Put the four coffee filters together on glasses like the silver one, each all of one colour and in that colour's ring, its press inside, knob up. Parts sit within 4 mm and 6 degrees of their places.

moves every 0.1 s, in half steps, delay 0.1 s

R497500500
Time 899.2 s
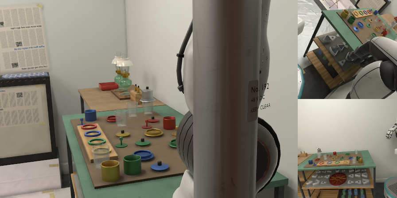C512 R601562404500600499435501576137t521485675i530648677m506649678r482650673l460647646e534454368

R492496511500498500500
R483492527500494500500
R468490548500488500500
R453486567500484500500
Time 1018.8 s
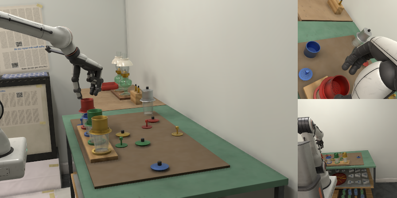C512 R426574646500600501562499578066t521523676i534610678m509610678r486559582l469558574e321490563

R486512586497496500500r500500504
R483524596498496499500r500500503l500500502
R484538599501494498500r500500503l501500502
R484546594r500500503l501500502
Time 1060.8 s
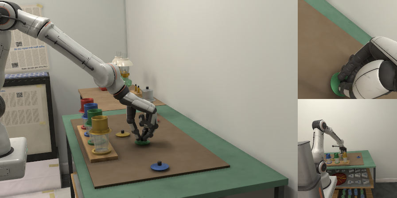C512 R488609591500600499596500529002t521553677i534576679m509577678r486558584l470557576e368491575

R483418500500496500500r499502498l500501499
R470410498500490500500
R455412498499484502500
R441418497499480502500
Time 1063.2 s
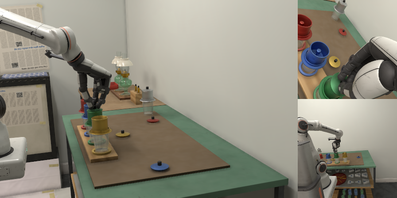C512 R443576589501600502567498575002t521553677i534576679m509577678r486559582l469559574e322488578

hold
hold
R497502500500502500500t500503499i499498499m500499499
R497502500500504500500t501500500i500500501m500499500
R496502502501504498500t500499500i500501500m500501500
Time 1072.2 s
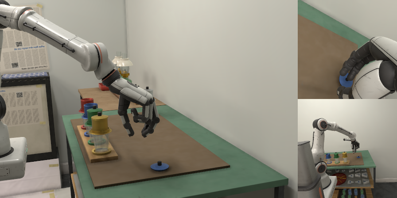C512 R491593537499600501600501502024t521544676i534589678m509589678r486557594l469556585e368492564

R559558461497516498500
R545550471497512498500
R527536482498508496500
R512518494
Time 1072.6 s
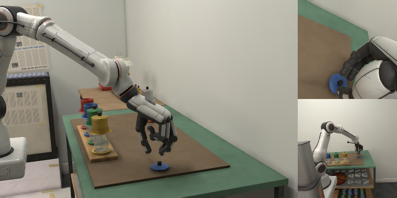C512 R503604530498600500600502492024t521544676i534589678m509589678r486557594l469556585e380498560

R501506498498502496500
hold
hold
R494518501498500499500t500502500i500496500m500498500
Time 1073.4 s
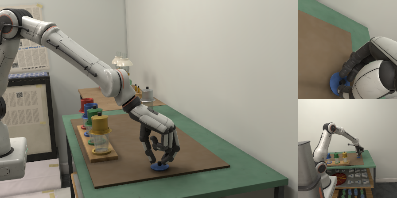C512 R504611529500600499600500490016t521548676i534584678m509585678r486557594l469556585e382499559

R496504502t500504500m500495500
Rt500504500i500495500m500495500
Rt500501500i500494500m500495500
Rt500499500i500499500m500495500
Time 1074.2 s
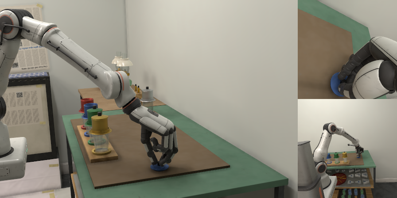C512 R504612529500600499600500490004t521552676i534577678m509577678r486557592l470556583e382499559

Ri499496499m500498499r499500496l501501496
R494500501r499500496l500501497
R493484503r500500496l500501497
R491464509500498500500r500501496l500501497
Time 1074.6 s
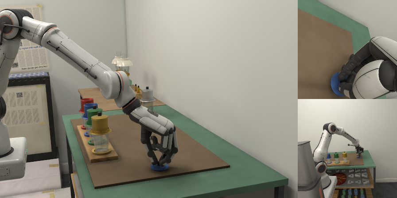C512 R503611529500600499600500490003t521553676i534576678m509577678r486557587l470558578e381499559

R480440525500492500500
R463432542500486500500r500501497l500501497
R452432557500480500500
R446438565500476500500r500502498
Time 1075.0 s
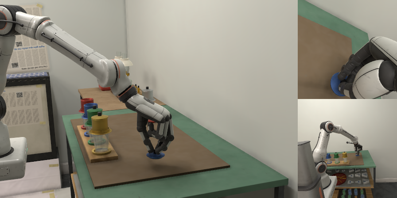C512 R500600534500600499600500496003t521553676i534576678m509577678r486558584l469559575e374495562

R444442568502476501500
R440446570502476501500
R440450575502474501500
R440454575502474501500
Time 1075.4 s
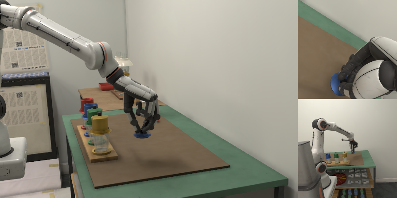C512 R488587548501600498599499513003t521553676i534576678m509577678r486560582l469559574e359489569

R440456575503474502500
R437456575503474502500
R436460577502472504500
R436462577502472504500
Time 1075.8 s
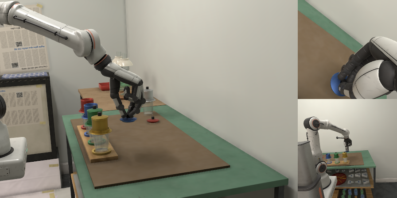C512 R474576567502600498594499534003t521553676i534576678m509577678r486560582l469559574e341487574

R437466578502474501500
R433468580502472501500
R433470580503472502500
R436474580503472502500
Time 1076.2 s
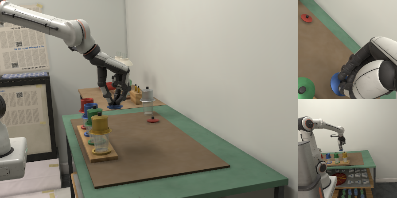C512 R460569584502600498585500553003t521553676i534576678m509577678r486560582l469559574e328487576

R435478581503472502500
R432482582502472504500
R431488583500472503500
R432500582502472501500
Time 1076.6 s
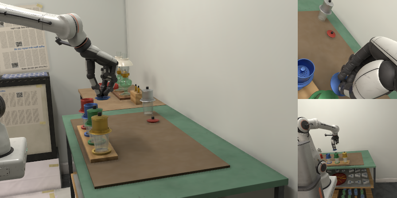C512 R447564601501600498572500569003t521553676i534576678m509577678r486560582l469559574e318489574

R442516572503474502500
R451530558503480502500
R468538538503488502500
R483538520503494502500
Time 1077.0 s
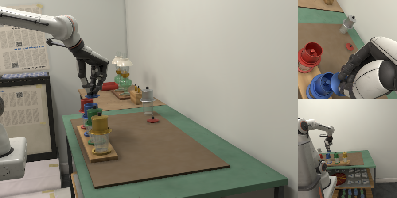C512 R436568615501600499560500580003t521553676i534576678m509577678r486560582l469559574e315490571

R493526510
hold
hold
hold
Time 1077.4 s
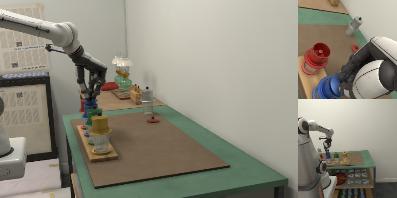C512 R435572617500600500558500581003t521553676i534576678m509577678r486560582l469559574e316490571

R496508499504498498500
R496514499508498499500
R497518498
R498518499
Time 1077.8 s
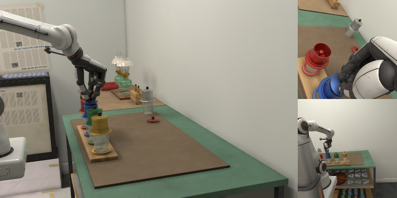C512 R434574617501600504558497582003t521553676i534576678m509577678r486560582l469559574e316490572

R497514500
R496506502
R496502502
hold
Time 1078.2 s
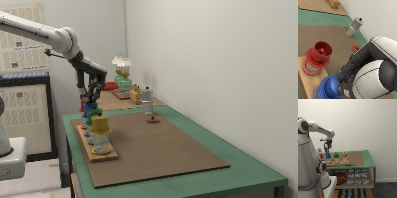C512 R434576617501600504558497582003t521553676i534576678m509577678r486560582l469559574e316490572

hold
R497502500500502500500t501503499i499498499m500499499
R497502500500504500500t500501500i500499500m500499500
R497502500500504500500t500499500i500501500m500501500
R497498500t500498500i500502500m500502500
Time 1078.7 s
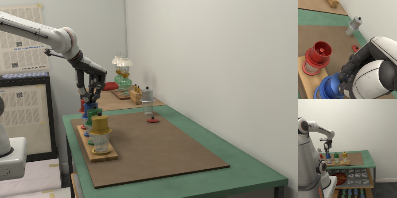C512 R434576617501600504560497580004t521552677i534577679m509578678r486560582l469559574e316490572

R496484502498502499500t500498500i500503500m500503500
R498468503t500497500i500503500m500503500
R506466509t500492500i500511500m500509500r500498503l500499502
R518476520500502500500m500509500r500496505l501496504
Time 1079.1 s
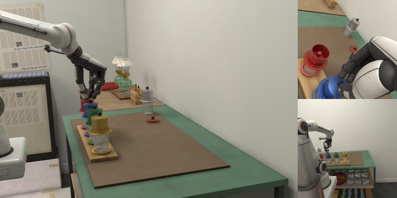C512 R435570617501600503560497580014t521548677i534582678m509583677r486559582l469559575e315490571

R538492539500504500500t500496500r500498509l501497505
R555506554500504500500l500499503
R565520564500504500500r500501505l500500502
R569528569498506499500r500500503l501500502
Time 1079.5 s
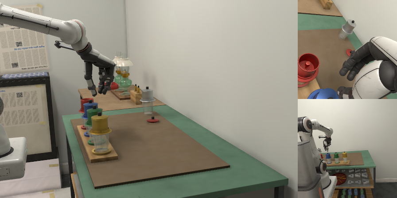C512 R447570628500600502563498578025t521543677i534589678m509589678r486557591l469556580e329487572

R571534570500506497500l501500502
R571536570500506497500l500500502
R569538569500506497500l500500503
R569540569502506497500
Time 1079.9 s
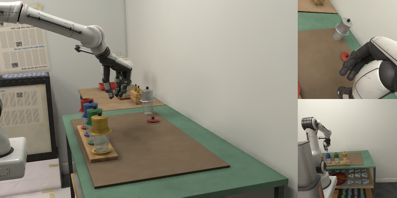C512 R461577641499600500565500576025t521544677i534589679m509589678r486557593l469556582e344487576

R570544567502506497500l501500502
R569546566501508496500
R567546565501508496500
R566546566501506496500
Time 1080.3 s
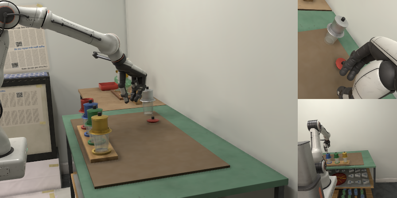C512 R479587657499600500569501572025t521544677i534589679m509589678r486557593l470556584e367492588

R565550564500506497500
R564554562500506497500
R562556558
R553554553502504497500
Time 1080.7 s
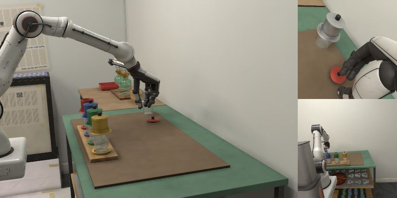C512 R493598670499600498572502570025t521544677i534589679m509589678r486557593l470556584e384502598

R538548537502504497500
R521538522501504496500
R509520509
R500506503
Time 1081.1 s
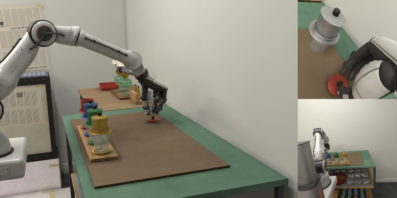C512 R499606676499600498573502568025t521544677i534589679m509589678r486557593l470556584e390508603

hold
hold
R498518499501500498500t500503500i499495499m500498500
R498532496t500505500i499493499m500496500
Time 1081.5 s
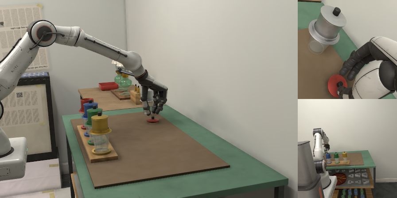C512 R500607676500600499573500568023t521544677i534588678m509589678r486557593l470556584e390508603

R497532498i500494500m500496500
R497520500t500504500i500496500m500495500
R497512500t500504500i500496500m500495500
Rt500504500i500495500m500495500
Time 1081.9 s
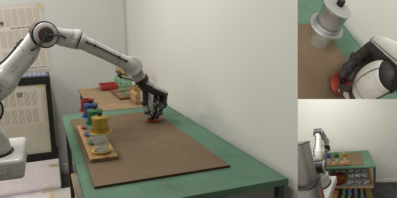C512 R500612676500600499573500568011t521550677i534581678m509583678r486557593l470556584e392509603

Rt500504500i500495500m500495500
Rt500502500i500494500m500495500
R496504499500498500500t500499500i500494500m500495500
Ri499499499m500495500
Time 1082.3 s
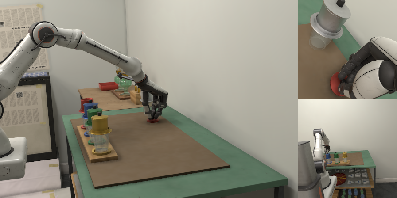C512 R500612676501600500573500568005t521551677i534577679m509577678r486557593l470556584e392509603

R496506499500500500500t501506498i499497498m500500499
Rt501510497i499497498m500500498r499501496l500500497
Rm500500499r500500496l501500496
Rt501508498r500500496
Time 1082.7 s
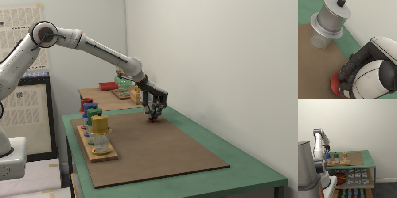C512 R500612676501600500573499568003t521552676i534577678m509577677r486557590l470556582e392509603

R494502501i499496499r500500496l501501496
R494484501r500500496
R491462499t501506499m500498499r500501496l500501497
R480436493500498500500r500501496l500501497
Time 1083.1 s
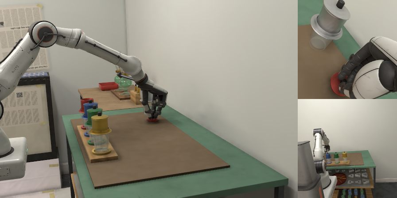C512 R499608675501600500573500568003t521553676i534577678m509577678r486557586l470557577e390508602

R463422486500496500500
R445420478500494500500r499502498l500501498
R432426471500492500500
R424436468499490502500r499502499
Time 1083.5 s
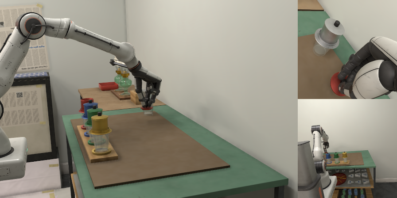C512 R489591671502600500570498571003t521553677i534577678m509577678r486559583l469558575e378498595

R418444467499490502500
R412450465499490502500r500501499
R409456462500490503500
R408462464499490504500
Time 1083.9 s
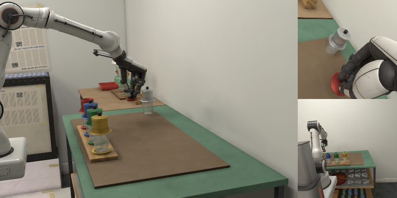C512 R473580664503600501566498575003t521553677i534577678m509577678r486560582l469558575e365491588

R407466461498488503500
R406470463498488503500
R405472462499488502500
R401478459498488503500
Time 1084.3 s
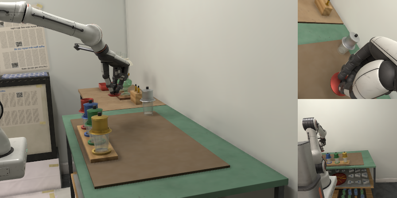C512 R451572655503600501559498581003t521553677i534577678m509577678r486560582l469558574e342487576

R401484459499490504500
R407492461499490504500
R416500467498490503500
R439512476498492503500
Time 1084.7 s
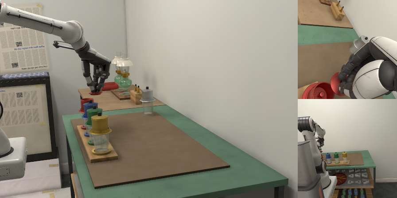C512 R431570646502600501553498585003t521553677i534577678m509577678r486560582l469558574e324488566

R460518487
R482514494
R491506499499498502500
Rt501504499r500500501l500500501
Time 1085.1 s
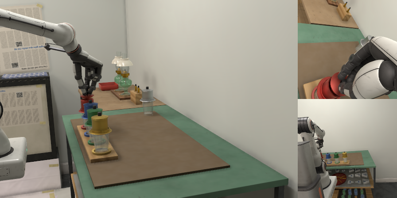C512 R426572644501600501551498586003t521553677i534577678m509577678r486560582l469558574e321489564

hold
R497504500i499497499r500499502l501499502
R497508500503500502500
R496514499506500502500
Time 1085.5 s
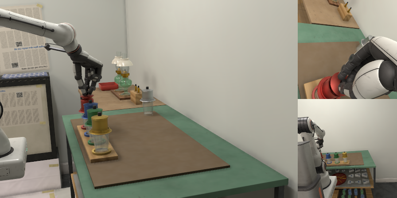C512 R426573644500600502550498586003t521553677i534577679m509577678r486559584l470557576e321489565

R496518499
R496518499
R497514500501500498500
R498508503
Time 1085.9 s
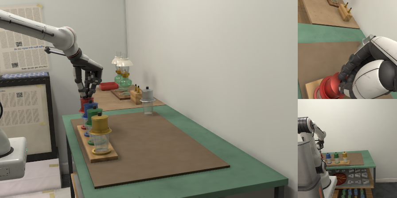C512 R426576644500600504551497586003t521553677i534577679m509577678r486559584l470557576e321489565

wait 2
Rt501505498
hold
Rt500504499
R497504500500498500500t500501500i500499500m500499500
R497502500500496500500t500499500i500501500m500501500
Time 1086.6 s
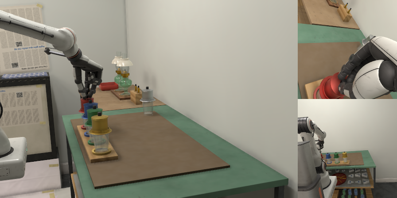C512 R426576644501600504550496586003t521553677i534577678m509577677r486559584l470557576e321489565

R497502500500496500500t500499500i500502500m500502500
R496500502t500498500i500502500m500503500
R497486500498498499500t500498500i500503500m500503500
R497470500t500495500i500507500m500506500r500500502l500500501
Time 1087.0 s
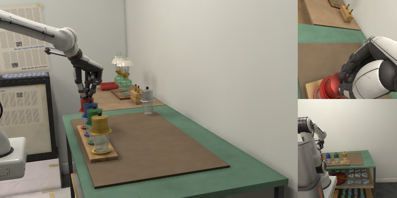C512 R426575644500600504548496588008t521550677i534579679m509580678r486559584l470557576e321489566

R497450500t500490500i500512500m500511500r500498504l500499502
R496438502t500486500i500515499m500515500r500498507l500500504
R496432502t500484500i499517500m500517501r500499506l500500504
R496436502t500484500i499517500m500516501r500500503l500500504
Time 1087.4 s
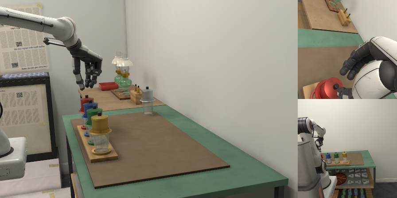C512 R426564644501600504548496588034t521538677i534593678m509594677r486557590l469557580e319490565

R499450502t500490500i500511500m500511500r500500503
R499466502l501500502
R496484502l501499502
R496496502
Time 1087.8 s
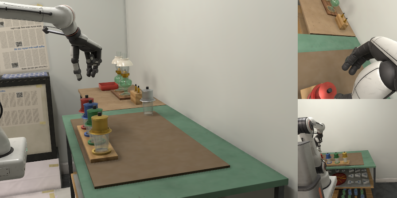C512 R426553644501600504548496588060t521526677i534607678m509607678r486557594l470556584e318490564

hold
hold
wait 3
R494504501
hold
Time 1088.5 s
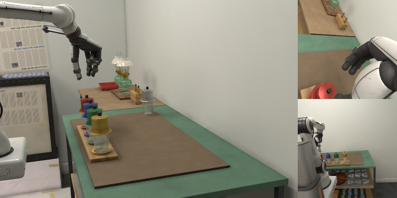C512 R426553644501600504548496588061t521526677i534607678m509607678r486557594l470556584e318490564

R496502502
hold
hold
hold
